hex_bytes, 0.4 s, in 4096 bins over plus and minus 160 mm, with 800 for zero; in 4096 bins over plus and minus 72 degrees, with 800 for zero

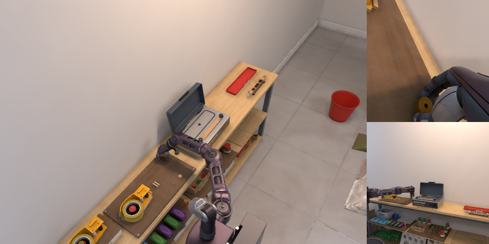R -172 1584 1232, 0 100 0, -100 0 1, 22, tips 13 20 104, 20 54 105, 5 55 105, -9 34 55, -18 32 50. Base. Camera 2390, -2 72 70, 100 3 0

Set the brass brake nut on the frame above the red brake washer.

7FC8087A4800800800F088098637E27F27D37E87FB7D47E98008007E080D8037E0800800800
